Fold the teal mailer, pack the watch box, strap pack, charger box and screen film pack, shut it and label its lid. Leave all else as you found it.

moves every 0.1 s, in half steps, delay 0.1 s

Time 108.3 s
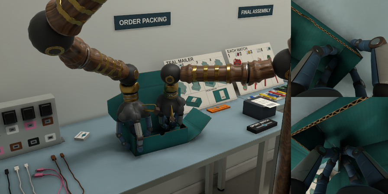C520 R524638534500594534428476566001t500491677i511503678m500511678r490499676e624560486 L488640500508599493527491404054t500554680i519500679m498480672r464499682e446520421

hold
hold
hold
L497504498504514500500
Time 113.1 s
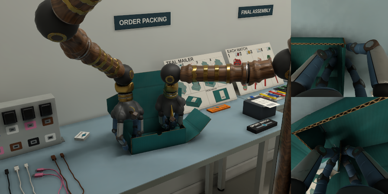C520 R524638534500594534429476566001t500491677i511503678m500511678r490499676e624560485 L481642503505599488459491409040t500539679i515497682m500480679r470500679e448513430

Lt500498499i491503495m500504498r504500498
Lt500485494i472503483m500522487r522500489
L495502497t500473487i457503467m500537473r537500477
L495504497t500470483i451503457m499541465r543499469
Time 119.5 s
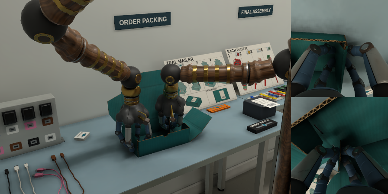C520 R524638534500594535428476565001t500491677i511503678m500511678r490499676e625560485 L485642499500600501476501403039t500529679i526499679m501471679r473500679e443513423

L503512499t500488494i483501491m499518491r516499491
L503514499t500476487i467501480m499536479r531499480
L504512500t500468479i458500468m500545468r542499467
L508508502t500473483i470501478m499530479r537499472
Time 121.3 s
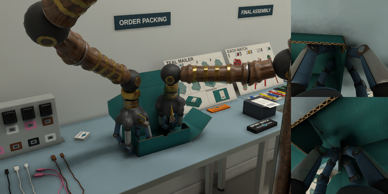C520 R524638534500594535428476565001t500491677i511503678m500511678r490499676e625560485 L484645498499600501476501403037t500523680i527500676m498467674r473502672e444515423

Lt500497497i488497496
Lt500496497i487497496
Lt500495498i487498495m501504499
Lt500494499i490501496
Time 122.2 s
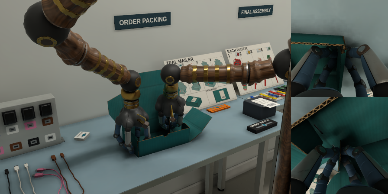C520 R524638534500594535428476565001t500491677i511503678m500511678r490499676e625560485 L485645498499600501476501403026t500522679i515497672m502477673r474503673e444515423

Le508532482
Le511548467
Le517556461
Le520556461
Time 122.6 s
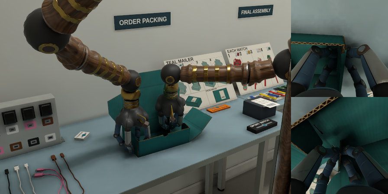C520 R524638534500594535428476565001t500491677i511503678m500511678r490499676e625561485 L485645498499600501476500403026t500522679i515497672m502477673r474503673e445520419

Lt500500499i508503503e523556463
Li512504503e527554464
Li512506503e530554466
Lt500497499i510506502e532552467
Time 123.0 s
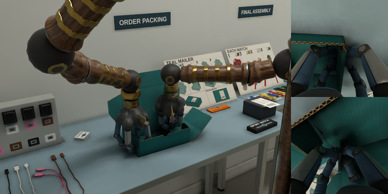C520 R524638534500594535428476565001t500491677i511503678m500511678r490499676e625560485 L485645498500600501476501403027t500524679i521499674m502477673r474503673e449530411

Lt500495499i502502501m499500500e534550471
Lt500493499i495498499e538550473
Le541548475
Le545546477
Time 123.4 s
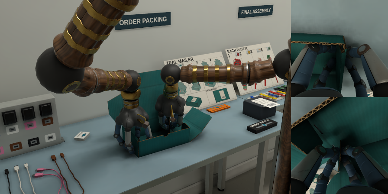C520 R524638534500594535428476565001t500491677i511503678m500511678r490499676e625560485 L485645498500600501476501403027t500523680i527503676m502477673r474503673e455541404

Le536536485
hold
hold
hold
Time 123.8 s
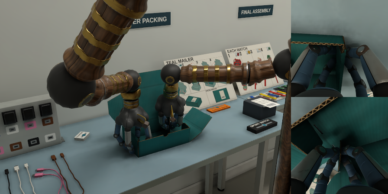C520 R524638534500594535428476565001t500491677i511503678m500511678r490499676e625560485 L485645498499600501476500403026t500522680i524501675m502476674r474503673e461547400

L503490502506506494500t500500499i498499499
L502478501510512490500t500500499i499500500m500501500
L500472500513508484500t500500499i501500500m500499500r499500500
L502474501514502478500t500500499i502501500m500498500r498500500
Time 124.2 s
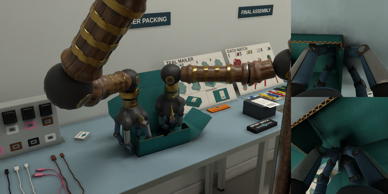C520 R524638534500594535428475565001t500491677i511503678m501511678r490499676e625561485 L485643498503600504472505404028t500524680i524499675m502476673r474503673e459547397

L502474501512500475500t500500499i503501500m500497500r497500500
L502472501508500473500t500500499i503501500m500496500r496500500
L504472497508500473500t500506498i509501501m499489502r489499502
L507474492508500473500t500516497i519501502m499482504r481498504
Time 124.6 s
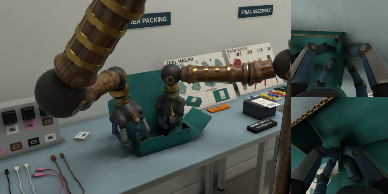C520 R524638534500594535428475565001t500491677i511503678m501511678r490499676e625561485 L485637499521597513472518406036t500529681i528500676m502474674r472503673e458548389

L510474487507500472500t500516496i521501502m499482504r483498504
L507476483507500472500t500513497i519501502m499488503r489498504
L510480478506498476500t500502500i508500501m499495502r496499502
L513484473506498481500t500497501i497500500r500499501
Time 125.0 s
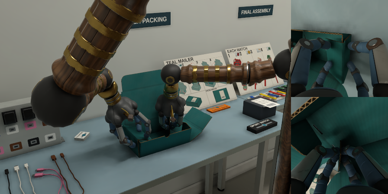C520 R524638534500594535428475565001t500491677i511503678m501511678r490499676e625561485 L487631497540590518477529407071t500546677i549500678m501455678r454501677e459550381

L517490469509500489500t500495502i492500501r503500501e514512455
L518496467514502496500t500504501i497500500m500504500r499500500e512510445
L519502465522504505500i496500500e511508431
L517508469531506515500t500494498i492500497m500508497r509499497e517508420
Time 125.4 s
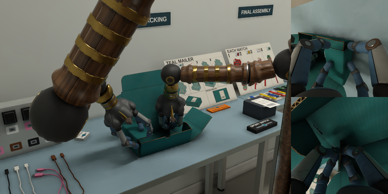C520 R524638534500594535428475565001t500491677i511503678m500511678r490499676e625561485 L491629489547584527480540411071t500546679i546500679m500456679r451501679e463554365

L513514477535508524500m500506498
L510516485535506528500e513498432
L509516491531506531500i498500500e507494447
L507518495525506530500
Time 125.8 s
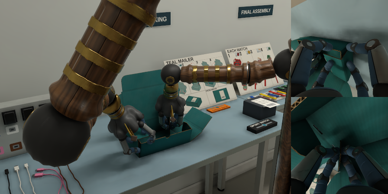C520 R524638534500594535428475565001t500491677i511503678m500511678r490499676e625560485 L493631486533582547467557424059t500538677i539500676m500459677r458501677e467554349

L504512497514504519500m501503499
hold
L502506501r502499500
L502504501497502501500
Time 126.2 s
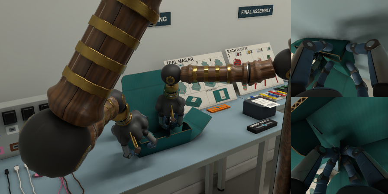C520 R524638534500594535428475565001t500491677i511503678m500511678r490499676e625560485 L493632485525580555459560431060t500538677i538500677m498458678r460501677e469554346

hold
L502504501497500501500
L506506501500494496500
L508508502504486489500
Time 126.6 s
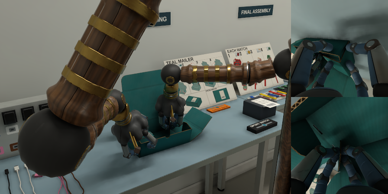C520 R524638534500594535428475565001t500491677i511503678m500511678r490499676e625560485 L493632486525580555459560431060t500538677i538500677m499459677r460501677e468554346

L507508504503484486500
L503508506499484486500e503504502
L500508509499488486500e485496510
L495508509499490486500e482492513
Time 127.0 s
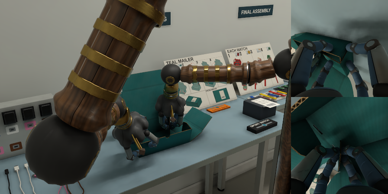C520 R524638534500594535428475565001t500491677i511503678m500511678r490499676e625560485 L493633486526576560473565429059t500538677i538500677m502460677r459501677e472556343

L494508510496490486500e490498513
L494510510496488486500
L494510510498492487500
L492510510498494492500
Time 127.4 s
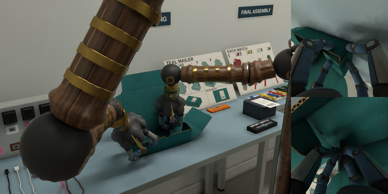C520 R524638534500594535428475565001t500491677i511503678m500511678r490499676e625560485 L493633487529573562485567428059t500538677i541504677m504459677r460501677e470555344

L493510512496494495500
L493508512494494499500i496495499
L496508511494496503500
L499508511493498505500
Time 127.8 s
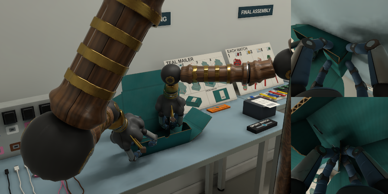C520 R524638534500594535428475565001t500491677i511503678m500511678r490499676e624560485 L492634488531573561489567426060t500538677i542505677m505458677r461500677e470555345

hold
hold
hold
Lt500509501i492495502m500489500
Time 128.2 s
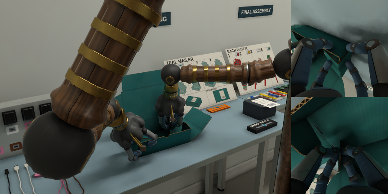C520 R524638534500594535428475565001t500491677i511503678m500511678r490499676e624560486 L492634488530574560488565425060t500538677i542505677m504459677r461500677e470555346

Lt500515500i492493502m500490499
Lt500518500m500492498
Lt500504500m500488500r501499500
Lt500495500i495497500
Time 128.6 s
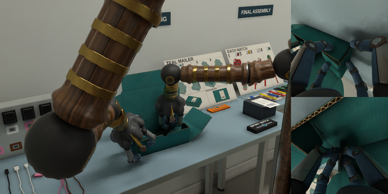C520 R524638534500594535428475565001t500491677i511503678m500511678r490499676e625560485 L492635489529575559488564424085t500554677i538501680m504450675r461501677e470556347

Lt500492500i494496500m500493501r501498500
Lt500495500i493496500
hold
hold
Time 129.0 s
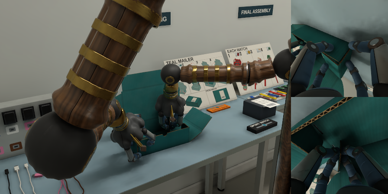C520 R524638534500594535428476565001t500491677i511503678m500511678r490499676e624560485 L492635489529575559488564424085t500547677i535499681m504442676r460500677e470556347

hold
L499502506499506511500
L497504510499514522500
L497504510499518527500
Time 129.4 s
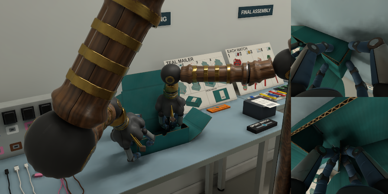C520 R524638534500594535428476565001t500491677i511503678m500511678r490499676e624560485 L491635489527577558482563425085t500546677i534498681m504442676r460501677e470556347

L497504510499518527500i495498500
L497502510499518527500i494497500
L498502508499518527500r501496500
L498504508499518527500i494497499r502495499
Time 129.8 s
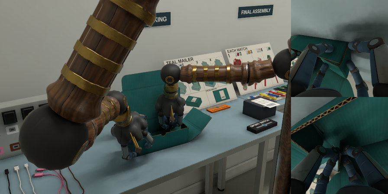C520 R524638534500594535429476566001t500491677i511503678m500511678r490499676e624560486 L490636490519582554460557428085t500546677i533496682m504442676r459503678e466554351

L498504508499518527500i493498499r502494499
L496504507500518525500m501500501
L498504508498516524500
L501502507498510515500
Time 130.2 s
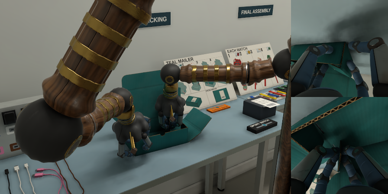C520 R524638534500594534429476566001t500491677i511503678m500511678r490499676e624560486 L489637491511585552442548434086t500546677i531493683m504441677r459503677e463553354

L502500505m500501500
L503500504501502503500i495499499m500502499
Li494497500
L502500505m501502498
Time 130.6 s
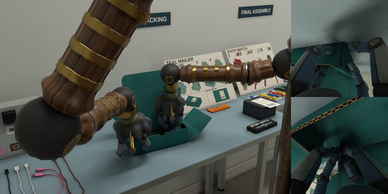C520 R524638534500594534429476566001t500491677i511503678m500511678r490499676e624560486 L488637491509586551438545436085t500546677i530492683m504441677r459504677e463552356

Lt500491502i494497499m496510502r503492499
Lt500489504m496508503
Lt500489504i494498498m496506503r504492499
Lt500489503m500501502
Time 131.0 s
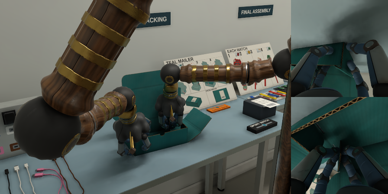C520 R524638534500594534429476566001t500491677i511503678m500511678r490499676e624560486 L488637490509586551437544436071t500538680i529491684m501447679r458504678e462552356

Lt500489502i494499499m501498501
Lt500486499i494500498
Lt500483497m501499500
hold
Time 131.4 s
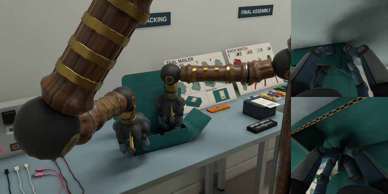C520 R524638534500594534429476566001t500491677i511503678m500511678r489499676e624560486 L488637490509586551437544436061t500526684i529490684m502446680r458502678e462552356

Lt500482494
Lt500473487i493499498m500502500
Lt500470484i492498499r504497499
Lt500467480i492497499
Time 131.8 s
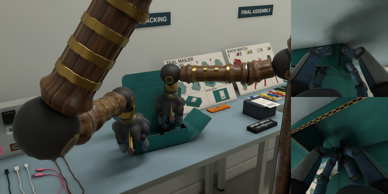C520 R524638535501594535429476566001t500491677i510503678m500511678r489499676e624560486 L487638490508586550437543436053t500518682i528487684m502445681r461497677e462552355

Lt500468478i493497499m500502500r502499500
Lt500468477i493498498
hold
hold
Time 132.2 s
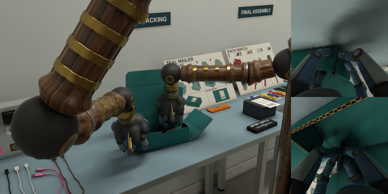C520 R524638535500594535429476566001t500491677i510504678m499511678r489499676e625560486 L487638489508586550437543436043t500507675i528482684m502444681r462496677e462552355

hold
hold
Lt500512506i508514501m498512500
Lt500510502i508514501m498508502
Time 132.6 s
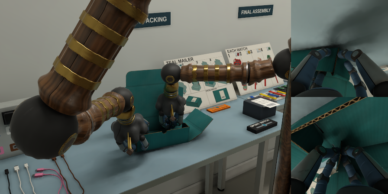C520 R524638535500594535429475566001t500491677i510504678m499511678r489499676e625560486 L487638489508586550437543436043t500506676i529481685m502444681r462496677e462552355

Lt500513503i508514501m498507502
Lt500507500i508514499
Lt500495496i505509499
Lt500481490i500502498
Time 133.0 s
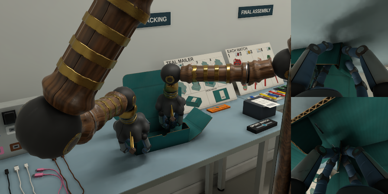C520 R524638535501594535429476566001t500491677i510503678m500511678r489499676e624560486 L488638491508586551437544436052t500523681i539502685m500452683r462501678e463552356

Lt500477490i494497497
Lt500490499i493496496
Lt500488498i493498496
Lt500487498i495499497m499503500
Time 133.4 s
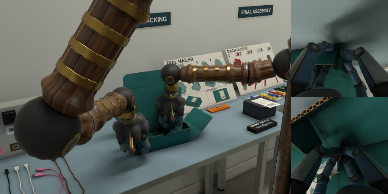C520 R524638535500594535429476566001t500491677i510504678m499511678r489499676e625560486 L488637490508586551437544436043t500515680i534500681m500452683r462496677e462552355

Lt500485496i496500498
Lt500485493i495500497m499504500
Lt500486490i493500496m499506500
Lt500495494i493500496m499507500
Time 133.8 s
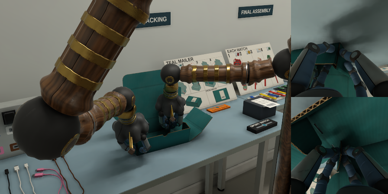C520 R524638535501594535429476566001t500491677i510504678m499511678r489499676e624560486 L487637490508586550437543436039t500512682i530500679m500453684r462496677e462552355

Lt500502496
Lt500501495
L505498507500500500500t500496493i495497499
L503498506498500503500t500491493i495493500m500501500
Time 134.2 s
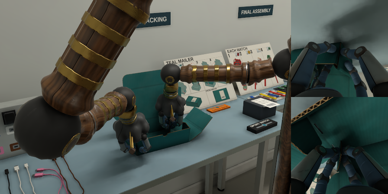C520 R524638535501594535429476566001t500491677i510504678m499511678r489499676e624560486 L488637491508586551437544436039t500517677i529503678m499458684r462498677e462552356

L502500505497500505500t500488496i496490501r501497500e512508511
L501500507496498507500t500485497i497488501e512510511
L502500508498498508500t500485497i497487501m500502500r501499500
L503500511498500508500t500485496i498488500
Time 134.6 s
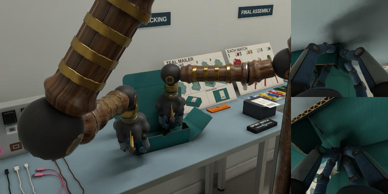C520 R524638535501594535429476566001t500491677i510504678m499511678r489499676e624560486 L487637490504587549435539435036t500511678i530498680m499455684r463495677e464553357

hold
L505500512499498502500
Lt500505499i500507497
Lt500510500i502512498
